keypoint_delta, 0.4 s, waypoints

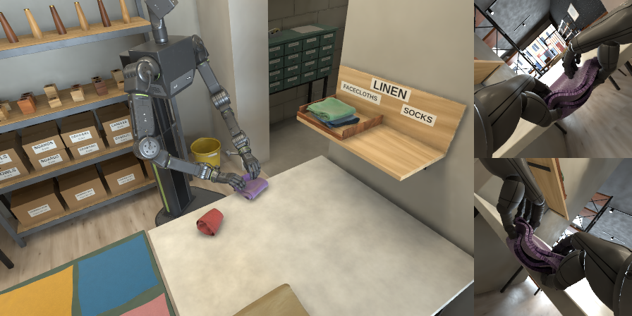R -50 894 1005, 65 71 -26, 64 -70 -32, 35, tips 13 19 104, 17 65 105, 3 67 105, -10 66 102, -23 67 92. L 2 888 1069, 15 88 -46, -34 48 81, 8, tips 14 -32 103, 17 -52 105, 3 -52 104, -11 -48 102, -23 -50 92. Base. Camera 907, -4 58 81, 100 8 0

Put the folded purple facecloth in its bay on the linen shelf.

R501493498505495500490514507t500505499i500493500m500492500r500490500l500491500 L500500500503496494497504506t500494498i500505499m500502499r500500500 B500500500
